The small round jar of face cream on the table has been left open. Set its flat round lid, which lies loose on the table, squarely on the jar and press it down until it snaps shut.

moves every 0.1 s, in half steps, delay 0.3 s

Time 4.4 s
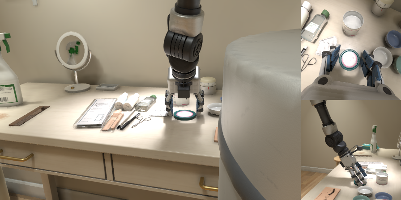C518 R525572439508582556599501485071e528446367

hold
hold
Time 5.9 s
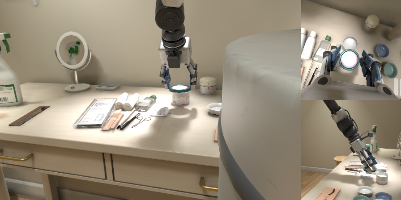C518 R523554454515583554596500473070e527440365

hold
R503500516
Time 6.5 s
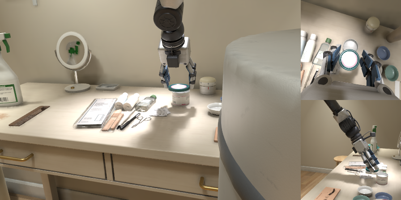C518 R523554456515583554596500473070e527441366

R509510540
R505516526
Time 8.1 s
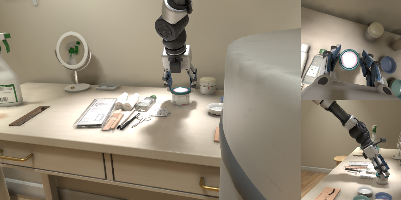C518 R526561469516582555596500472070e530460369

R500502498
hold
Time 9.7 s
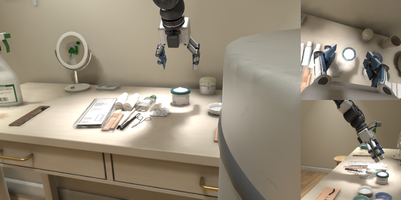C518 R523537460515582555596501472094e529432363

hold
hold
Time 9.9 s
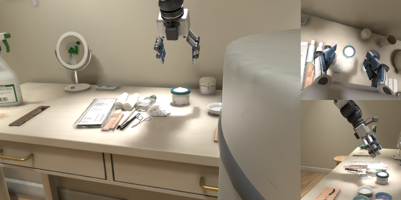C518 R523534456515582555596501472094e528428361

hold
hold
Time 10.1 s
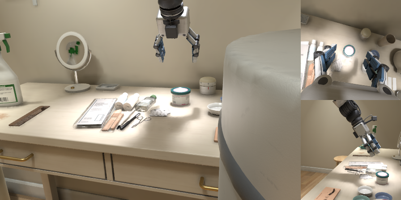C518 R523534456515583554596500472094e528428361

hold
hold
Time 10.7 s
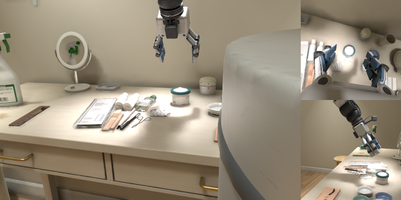C518 R523534456516583554596500472094e528428361

hold
hold
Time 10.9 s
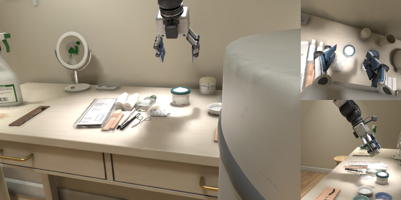C518 R523534456516583554596500472094e528428361

done
